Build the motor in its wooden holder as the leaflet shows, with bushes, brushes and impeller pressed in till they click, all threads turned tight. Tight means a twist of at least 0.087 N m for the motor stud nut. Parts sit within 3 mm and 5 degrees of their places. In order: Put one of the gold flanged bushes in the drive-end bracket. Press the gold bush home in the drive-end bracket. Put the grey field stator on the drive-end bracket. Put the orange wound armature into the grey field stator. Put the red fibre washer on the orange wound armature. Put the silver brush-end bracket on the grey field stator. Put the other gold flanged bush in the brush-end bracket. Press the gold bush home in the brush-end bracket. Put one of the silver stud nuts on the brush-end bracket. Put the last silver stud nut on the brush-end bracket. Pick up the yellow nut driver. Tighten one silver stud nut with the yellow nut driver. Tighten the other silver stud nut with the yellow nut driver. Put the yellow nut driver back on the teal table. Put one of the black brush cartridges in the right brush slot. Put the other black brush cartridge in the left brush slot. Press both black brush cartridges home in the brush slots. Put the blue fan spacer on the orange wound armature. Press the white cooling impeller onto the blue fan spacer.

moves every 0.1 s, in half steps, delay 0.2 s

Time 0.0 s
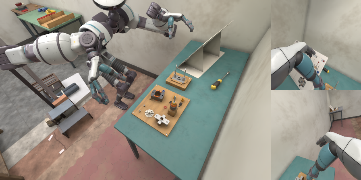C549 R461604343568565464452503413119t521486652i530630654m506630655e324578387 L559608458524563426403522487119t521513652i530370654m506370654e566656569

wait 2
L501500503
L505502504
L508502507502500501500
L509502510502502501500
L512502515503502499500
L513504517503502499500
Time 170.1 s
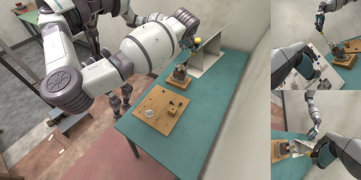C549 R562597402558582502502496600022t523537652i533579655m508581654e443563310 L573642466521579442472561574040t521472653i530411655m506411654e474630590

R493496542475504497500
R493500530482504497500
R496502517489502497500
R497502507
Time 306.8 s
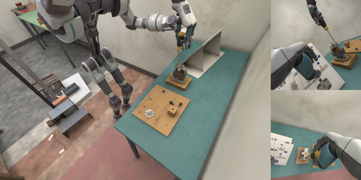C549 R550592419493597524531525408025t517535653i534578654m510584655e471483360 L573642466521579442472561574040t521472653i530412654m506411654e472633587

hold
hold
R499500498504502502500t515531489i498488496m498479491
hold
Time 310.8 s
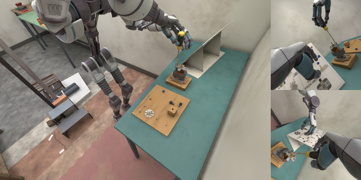C549 R548598420561571464550501586039t522528653i534588654m509587655e454500330 L573642466521579442472562574040t521472653i530412654m506411654e472633587

Rt500510500i500490500m500495500
Rt500499500i500498500m500500499
R499502498502500499500t501513496i499495498m500493497
Rt503527490i498489496m499486494
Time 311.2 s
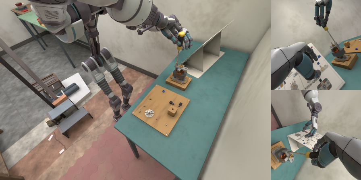C549 R549598420562571466548501588024t522535654i534579655m509580655e454501329 L574642466521579442472562574040t521472653i530412654m506411654e472633587

Rt503528490
R500500500i498487496m499486495
Rm500485495
Rt502527491m500485494
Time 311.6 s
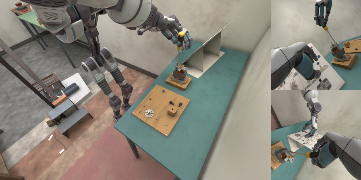C549 R548598420562571466548500588022t522537653i534579655m508580654e454502328 L573642466521579442472561574040t521472653i530412654m506411654e472633587

Ri497486496
Rt502528490m499484493
Rt502529490
Rt502530489i498485495
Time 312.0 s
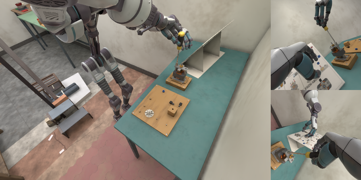C549 R548598420562570466548500588022t522537653i534579655m509579655e454502328 L573642466521579442472561574040t521472653i530412654m506411654e472633587

R502500499
R502500496t503531489m499483493
hold
Rt503532489
R500500500
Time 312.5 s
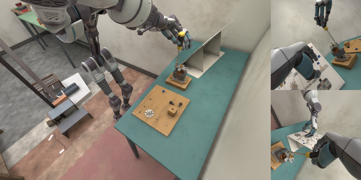C549 R549598420562571466548500588021t522537653i534578655m509579655e453502328 L573642466521579442472561574040t521472653i530412654m506411654e472633587

hold
R500500500498496501500
R499498498500490500500
R499498498500490500500t503533488i497484495
R501498497500496500500
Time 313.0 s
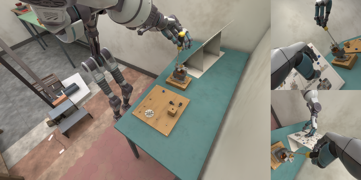C549 R548598420563571467546500589021t522537653i534578655m510579655e452501328 L573642466521579442472561574040t521472653i530412654m506411654e472633587

R501498502500506500500e507488512
R502496503500518500500e517490516
Rt502532488
R501492502499496498500
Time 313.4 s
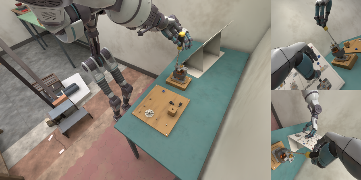C549 R548598420563571468546500589021t522537653i534579655m510579655e453500329 L573642466521579442472561574040t521472653i530412654m506411654e472634587

R498500497500484500500
R497498495500486500500
R500496496
R501496502500504500500
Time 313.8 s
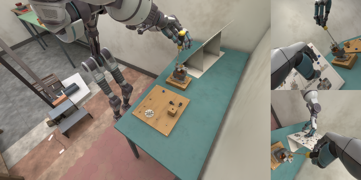C549 R548597420563571469544500590021t522537653i534578655m510579655e452500328 L573642466521579442472562574040t521472653i530412654m506411654e472633587

R502498503500508500500t503531489i498485495
hold
hold
R499498498
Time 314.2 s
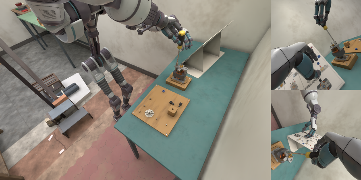C549 R549597420563571468546500589021t522537653i534578655m510579655e452499328 L574642466521579442472562574040t521472653i530412654m506411654e472633587

hold
hold
hold
hold
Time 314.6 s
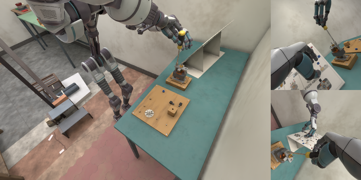C549 R548596420563571468546500589021t522537653i534578655m510579655e452499328 L573642466521579442472561574040t521472653i530412654m506411654e472633587

hold
hold
R500494500
R500488500
R500480500
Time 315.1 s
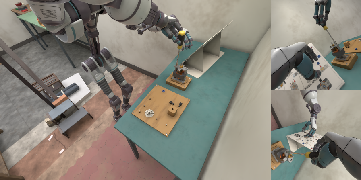C549 R549596420563571468546500589021t522537653i534578655m510579655e452499329 L573642466521579442472561574040t521472653i530412654m506411654e472633587

R498476501
R498476501
R500482500
hold
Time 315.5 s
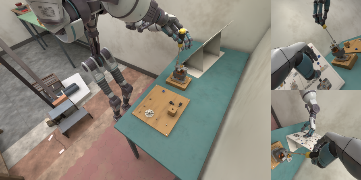C549 R548592420563571468546500589021t522537653i534578655m510579655e450495330 L573642466521579442472562574040t521472653i530412654m506411654e472633587

hold
hold
Re501506497
Re501532483
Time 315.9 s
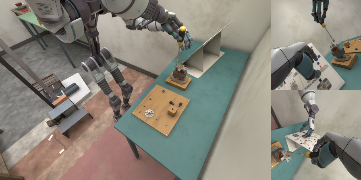C549 R549591420563571468546500589021t522537653i534578655m510579655e449494330 L573642466521579442472561574040t521472653i530412654m506411654e472633587

Re500554469
Re500564465
Re498568466
Re499570468
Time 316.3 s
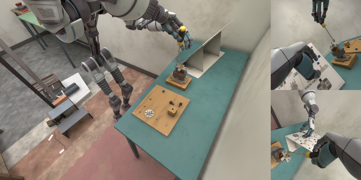C549 R548591420563571468546500589021t522537653i534578655m510579655e449503325 L573642466521579442472561574040t521472653i530412654m506411654e472633587

Re500574469
Re501580471
Re500580474
Re501580478
